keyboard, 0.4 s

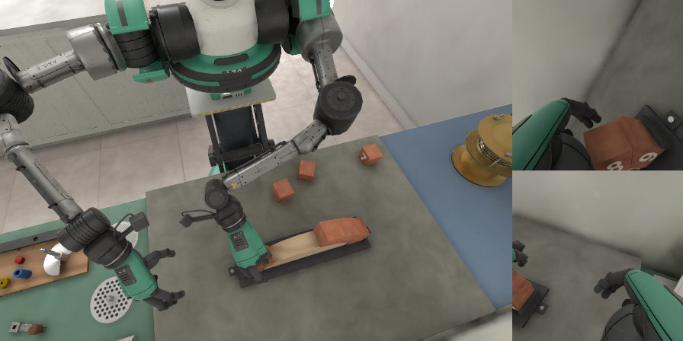R -198 620 83, 37 90 23, 28 13 -95, 77, tips 15 1 124, 24 93 126, 7 93 126, -10 40 66, -21 39 60. L -2 663 128, 41 91 2, -21 7 97, 78, tips 15 0 125, 24 -93 126, 6 -93 125, -10 -41 65, -22 -40 58. Base. Camera 759, -1 86 51, 100 1 0

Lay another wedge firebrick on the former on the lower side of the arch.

L> d7 r43 w42 k3 q8 j1 ring 0 0 1 little 0 0 1
